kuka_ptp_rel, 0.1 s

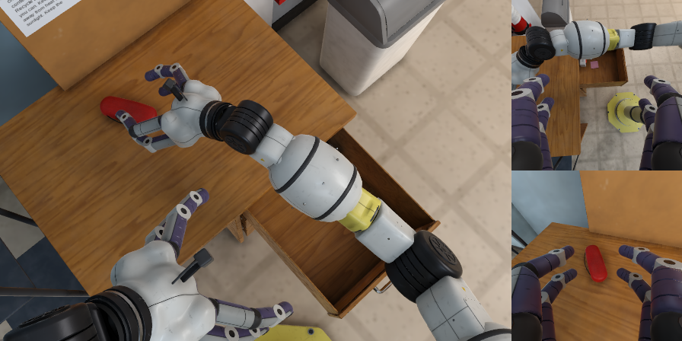R joints 56 -10 -53 65 -134 49 -94, 858 384 365, 41 75 -52, 86 -50 -5, 96, tips 29 -61 235, 29 61 234, -29 61 235, -29 -61 234. L joints -13 129 43 144 120 -38 109, 446 165 625, 34 -47 -81, -81 -58 0, 202, tips 29 117 235, 29 -117 234, -29 -117 234, -29 117 234. Torso joints 598. Camera 386 123 1396, 27 -1 -96, -2 -100 0

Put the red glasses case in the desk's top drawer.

R: PTP_REL {A1 1.46, A2 -0.85, A3 -2.10, A4 -2.96, A5 1.54, A6 -2.62, A7 -0.25}
R: GRIP(96.3)
L: PTP_REL {A1 -0.02, A2 0.06, A3 -0.10, A4 0.09, A5 -0.17, A6 0.14, A7 0.12}
SET_torso({t1 1.1})
